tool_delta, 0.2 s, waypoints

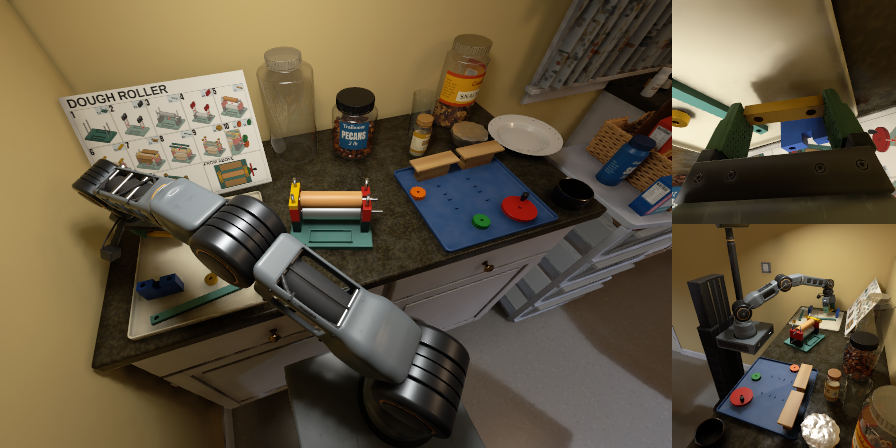R -419 553 426, 1 98 20, -100 0 6, 75. Base. Camera 602, 0 78 63, 100 0 0

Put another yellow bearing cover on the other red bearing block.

R496490452500500500490 B500500500
